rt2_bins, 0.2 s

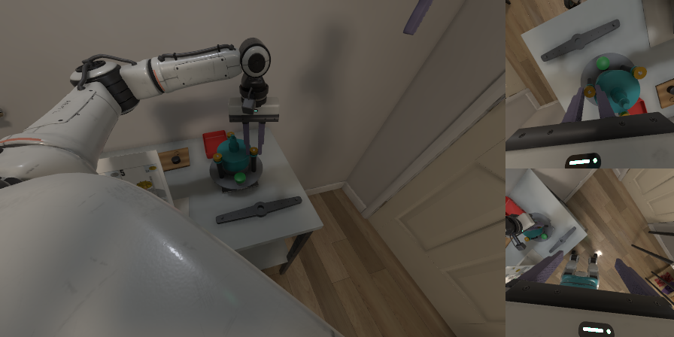R 439 -31 1335, 0 0 -100, 0 -100 0, 128. L 474 278 996, 1 0 -100, -58 81 0, 27. Base. Head 35 48. Camera 135 45 1363, 55 38 -74, 57 -82 0

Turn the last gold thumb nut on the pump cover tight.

0 128 128 128 128 128 128 0 128 128 128 128 128 78 227 128 128 128 128 128
